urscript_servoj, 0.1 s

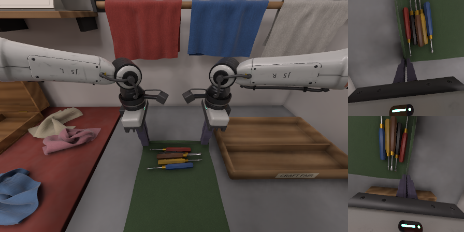R joints 112 27 -113 91 -73 73 -31, 508 -112 38, 8 4 -100, 100 1 8, 3. L joints 117 24 -119 92 -68 68 -31, 504 104 37, 8 -4 -100, -100 0 -8, 6. Torso joints 208. Base. Camera 157 0 412, 80 0 -60, 0 -100 0
servoj([1.9505, 0.4691, -1.9637, 1.5947, -1.2772, 1.2817, -0.5475]) # right
rq_move(250) # right
servoj([2.0393, 0.4157, -2.0855, 1.6051, -1.1873, 1.1925, -0.5440]) # left
rq_move(242) # left
set_torso([0.208])
set_base([0.000, 0.000, 0.0000])

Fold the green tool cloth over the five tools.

servoj([1.9837, 0.4988, -1.9677, 1.6787, -1.3151, 1.2584, -0.4890]) # right
rq_move(249) # right
servoj([2.0763, 0.4480, -2.0911, 1.6873, -1.2256, 1.1582, -0.4898]) # left
rq_move(246) # left
set_base([0.000, 0.000, -0.0001])
